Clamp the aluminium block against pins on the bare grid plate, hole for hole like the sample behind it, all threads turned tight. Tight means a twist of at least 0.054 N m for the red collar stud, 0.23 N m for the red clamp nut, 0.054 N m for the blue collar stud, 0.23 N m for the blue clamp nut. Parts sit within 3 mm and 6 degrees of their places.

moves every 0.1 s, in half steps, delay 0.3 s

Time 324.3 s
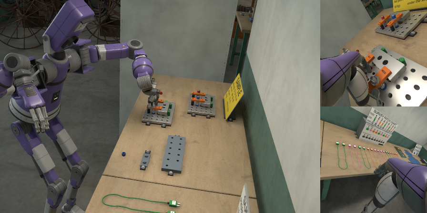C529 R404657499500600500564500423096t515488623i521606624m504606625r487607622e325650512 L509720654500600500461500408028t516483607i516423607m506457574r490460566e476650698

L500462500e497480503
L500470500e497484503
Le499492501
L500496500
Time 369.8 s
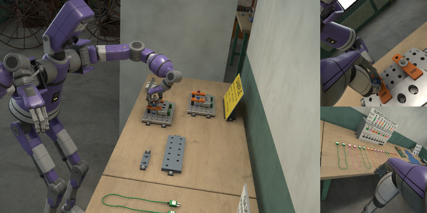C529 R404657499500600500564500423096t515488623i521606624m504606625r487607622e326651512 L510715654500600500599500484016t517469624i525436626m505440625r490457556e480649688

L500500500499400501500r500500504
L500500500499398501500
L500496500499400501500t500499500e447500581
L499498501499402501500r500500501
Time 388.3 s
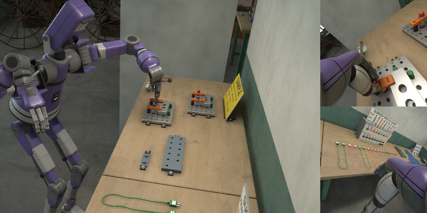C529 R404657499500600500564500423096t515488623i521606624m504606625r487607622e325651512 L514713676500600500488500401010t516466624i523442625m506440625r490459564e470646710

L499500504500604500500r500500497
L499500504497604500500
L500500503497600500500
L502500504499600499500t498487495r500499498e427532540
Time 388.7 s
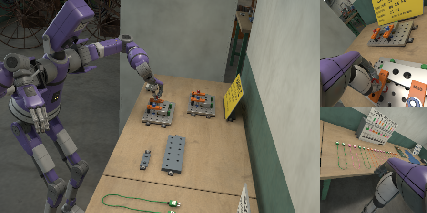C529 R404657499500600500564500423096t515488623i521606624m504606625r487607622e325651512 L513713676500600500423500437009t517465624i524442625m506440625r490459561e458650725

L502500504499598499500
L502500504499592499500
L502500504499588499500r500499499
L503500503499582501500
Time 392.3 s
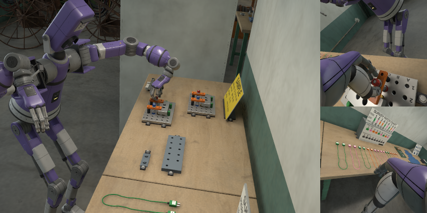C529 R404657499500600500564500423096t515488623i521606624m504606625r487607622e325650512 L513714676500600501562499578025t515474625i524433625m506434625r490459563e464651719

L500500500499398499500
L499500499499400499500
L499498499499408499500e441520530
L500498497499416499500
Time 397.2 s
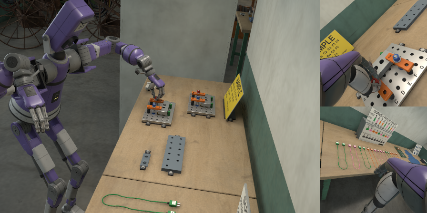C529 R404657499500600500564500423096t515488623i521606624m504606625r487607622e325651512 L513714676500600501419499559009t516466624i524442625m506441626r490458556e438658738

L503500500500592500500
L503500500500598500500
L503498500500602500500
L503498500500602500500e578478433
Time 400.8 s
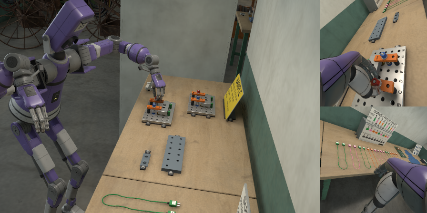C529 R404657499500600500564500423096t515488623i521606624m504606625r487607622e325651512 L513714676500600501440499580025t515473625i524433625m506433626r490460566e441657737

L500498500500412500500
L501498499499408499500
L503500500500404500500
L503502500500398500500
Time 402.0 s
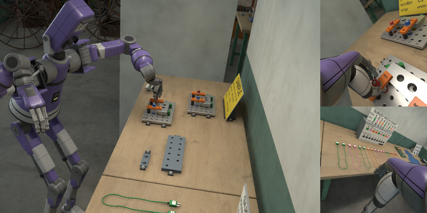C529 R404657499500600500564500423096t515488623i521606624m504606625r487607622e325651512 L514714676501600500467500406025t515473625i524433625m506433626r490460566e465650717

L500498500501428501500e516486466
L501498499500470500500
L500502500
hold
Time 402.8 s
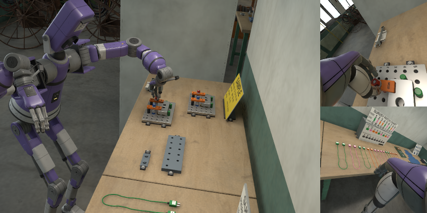C529 R404657499500600500564500423096t515488623i521606624m504606625r487607622e325651512 L513714676500600500546500411025t515473625i524433625m506434626r490460566e474648703

L500500500500504500500t500495500i500507500m500506500
L500500500500506500500t500500499i500507499m500501499
L500500500500506500500t500500499i499507499
L500500500500534500500t500492498i499502499m499505498
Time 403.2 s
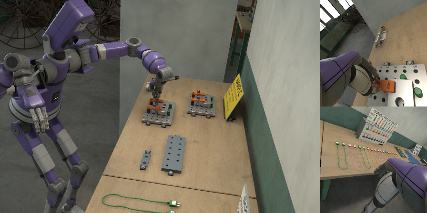C529 R404657499500600500564500423096t515488623i521606624m504606625r487607622e325651512 L513714676500600500545500411013t515468625i524439626m507440626r490460566e474648703

L500500500500574500500t501486497i499503499m499507498r500500497e485488526
L500500500500598500500t501485496i499503498m499508498
L499500501500602500500t500484495i499505498m500508497r500500497
L499500501500600500500t499484495i499506498r500500497
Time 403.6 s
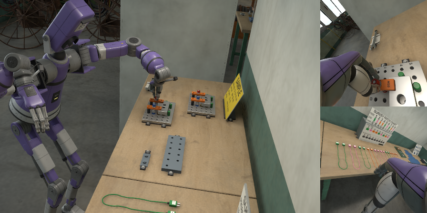C529 R404657499500600500564500423096t515488623i521606624m504606625r487607622e325651512 L513714676500600500526500404011t515467625i524442626m506441626r490460566e474648704

L500500503500602500500m500508496
L500500503500602500500t498484495r500500497
L499500501500604500500r500499497
L499500501499604499500
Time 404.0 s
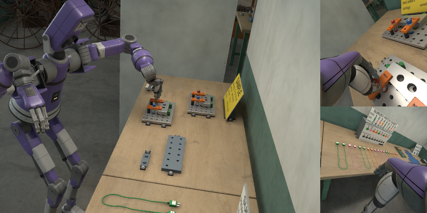C529 R404657499500600500564500423096t515488623i521606624m504606625r487607622e325650512 L513714676500600500451500413009t517466625i524442625m506441626r490460561e466647715

L500500503499602499500
L500500503500602500500t497485495r500499498e422536546
L500502503499598501500
L500502503497594500500
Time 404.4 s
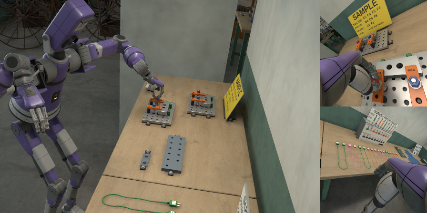C529 R404657499500600500564500423096t515488623i521606624m504606625r487607622e325650512 L513714676500600501401500484009t517466625i524442625m506441626r490459558e446655734

L500500503497586500500
L501500501499584501500
L503500503497580500500
L503500503497580500500
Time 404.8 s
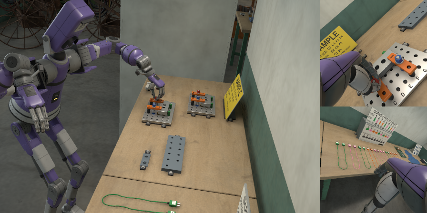C529 R404657499500600500564500423096t515488623i521606624m504606625r487607622e326651512 L513714676500600501415499553009t516465625i524442625m506440626r490458556e438659738

L501500501500586500500
L501500501500594500500
L503500500499596501500
L503500500499602501500
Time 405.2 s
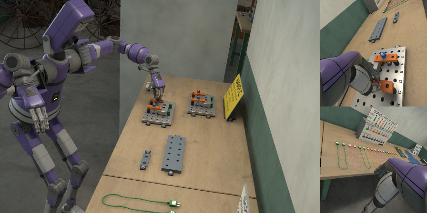C529 R404657499500600500564500423096t515488623i521606624m504606625r487607622e326651512 L513714676500600501455499589009t516465625i524442625m506440626r490458556e441657737

L503500500500602500500e580478432
L501500499501604501500t497485495m500510496r500499499
L501500499501602501500
L501500499501606501500e562494418
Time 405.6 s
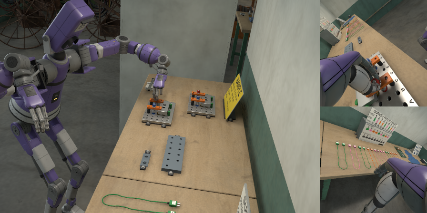C529 R404657499500600500564500423096t515488623i521606624m504606625r487607622e326651512 L513714676501600500537500593009t516465625i524443625m506440626r490458556e459652724

L501500499501604501500
L499500499503604500500e537488437
L499500499503604500500
L499500499503606500500
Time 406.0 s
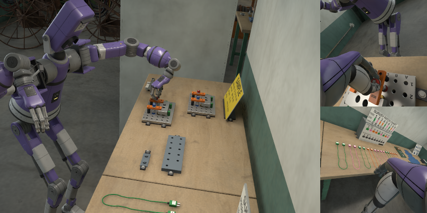C529 R404657499500600500564500423096t515488623i521606624m504606625r487607622e325651512 L513714676501600499587500549009t515466625i524443625m507440626r490457555e470651711

L499500499501582501500
L499500499501538501500
L499500499
hold
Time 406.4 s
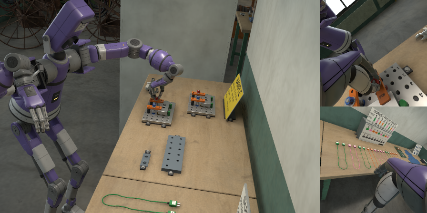C529 R404657499500600500564500423096t515488623i521606624m504606625r487607622e326651512 L513714676501600499597499474009t515466625i524443625m507441626r490457555e475649701

hold
L499500499501498501500t499492497i499502499m499505498
L499500499501496501500t500501500i500501500m500501500
L499500499503494500500i500499500m500499500
L500500500501486499500t500501500i500498500m500498500
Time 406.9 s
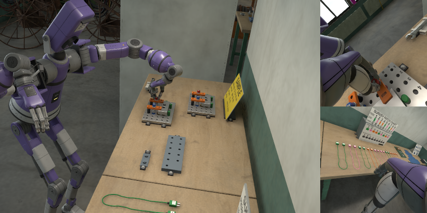C529 R404657499500600500564500423096t515488623i521606624m504606625r487607622e326651512 L513714676500600499594500465009t515466625i524443625m507441626r490457555e476649700

L500500500500452500500t500501500i500497500m500497500e496500507
L500500500500416500500t500502500i500497500m500497500
L501500501500400500500t500506500i500492500m500494500r500502504
L499500501500396500500t500505499i499492499m500495499r500501505e473506551
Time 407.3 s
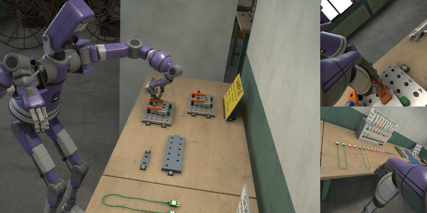C529 R404657499500600500564500423096t515488623i521606624m504606625r487607622e325651512 L513714676500600500597500475014t516469625i524441625m507439626r490457555e476649700

L500500500500398500500t500503499i499495500r500501506
L500500500499398499500r500501506
L499500501499398499500t500499500m499500500r500501505
L499498501499398499500i500501500
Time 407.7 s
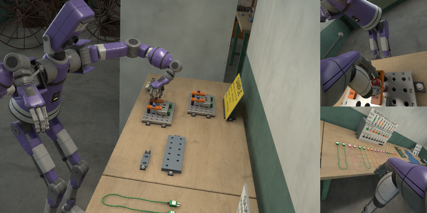C529 R404657499500600500564500423096t515488623i521606624m504606625r487607622e325651512 L513714676500600501582500557026t515474624i524433625m507433625r490458560e470651710

L500498500499398499500
L500500500499398499500
L500500500499398499500r500501501
L500500500499402499500
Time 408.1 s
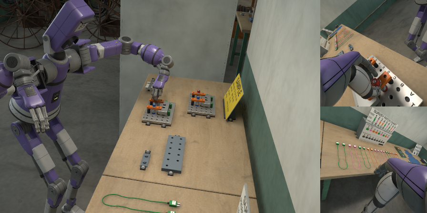C529 R404657499500600500564500423096t515488623i521606624m504606625r487607622e325651512 L513714676500600501519499598025t515473624i523433625m506433625r490459565e456653727

L499498499499408499500e440516532
L499500499500416500500
L499500499500418500500
L499500499500416500500
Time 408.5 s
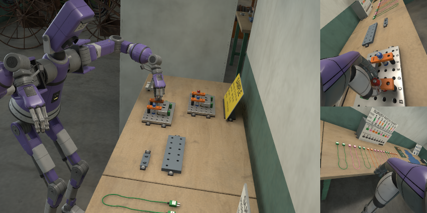C529 R404657499500600500564500423096t515488623i521606624m504606625r487607622e325651512 L513715676500600501455499589025t515473624i523433625m506433625r490460566e444656735

L500500500500416500500
L501500501500412500500
L503498500500408497500
L504498498500404497500
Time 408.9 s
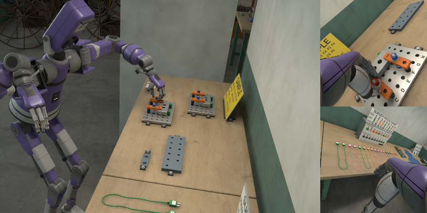C529 R404657499500600500564500423096t515488623i521606624m504606625r487607622e326651512 L513714676499600501411499546025t515473624i523433625m506433625r490460566e438657739

L501500499500400500500e575484454
L500500500501394501500e586476440
L501500501503396500500
L501502501501396501500e578478427
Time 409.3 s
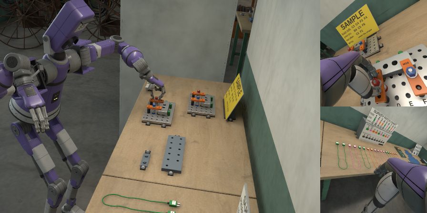C529 R404657499500600500564500423096t515488623i521606624m504606625r487607622e325650512 L513714676500600499405500468025t515473624i523433625m506433625r490460566e449655732

L500502500501396501500
L501496501501396501500
L500500500500394503500e547494435
L499502499500396503500
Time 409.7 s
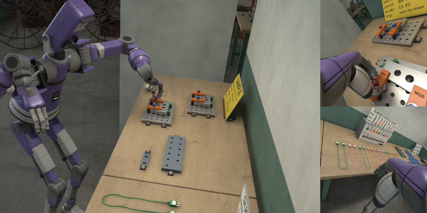C529 R404657499500600500564500423096t515488623i521606624m504606625r487607622e325650512 L513715676501600499446500416025t515473624i523433625m506433625r490460566e462651721

L499500499501398501500e531488447
L500500500501428501500
L501496499500470500500
L499500501500494500500
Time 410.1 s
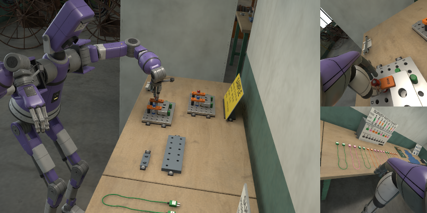C529 R404657499500600500564500423096t515488623i521606624m504606625r487607622e325651512 L513715676500600499523499403025t515473624i523433625m506433625r490460566e472650708

hold
L500500500t500499500m500501500
Lt500495500i500504500m500505500
hold
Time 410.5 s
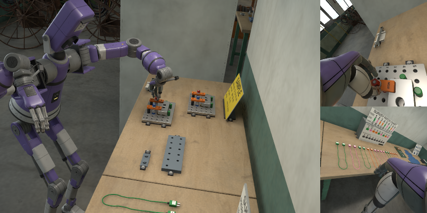C529 R404657499500600500564500423096t515488623i521606624m504606625r487607622e325651512 L513714676500600500544500410025t515473624i523433625m506433625r490460566e474649703

L500500500500502500500t499496500i500505500m500505500
L500500500500504500500t499496500i500505500m500505500
L500500500500506500500t500501500i500505500m500505500
L500500500500506500500i500505500m500505500
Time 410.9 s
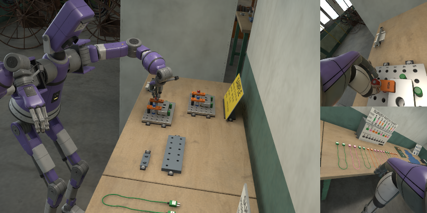C529 R404657499500600500564500423096t515488623i521606624m504606625r487607622e325651512 L513714676500600500544500410016t515469624i523437625m506438625r490460566e474649703

L500500500500534500500t500494498i500502499m500502499e495490509
L500500500500576500500t501485496i499505498m500505497r500500498
L500500500500598500500t502479493i498508496m500508495r500500497
L500500500500606500500t501480493m500509495r500500497
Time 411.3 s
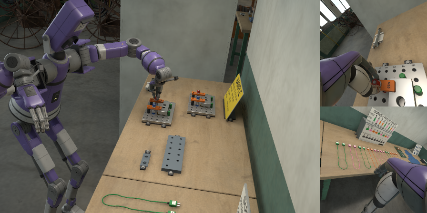C529 R404657499500600500564500423096t515488623i521606624m504606625r487607622e325651512 L513714676500600500537500407013t515470625i524441626m506442626r490460566e474649704

L500500500500606500500i499508497r500500497e453502568
L499500501500604500500t499482494r500500497
L500500503500606500500m499509496r500500497
L500500503500606500500r500500497
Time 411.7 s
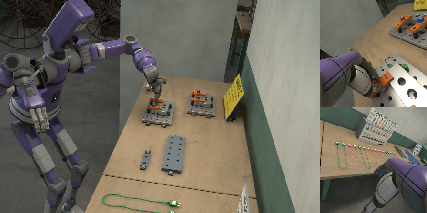C529 R404657499500600500564500423096t515488623i521606624m504606625r487607622e325651512 L513714676500600500456500410009t517466624i523442624m506442625r490460563e466648716

L500500503500604500500
L500500503500606500500r500499497
L500500503497602500500
L500500503497598500500
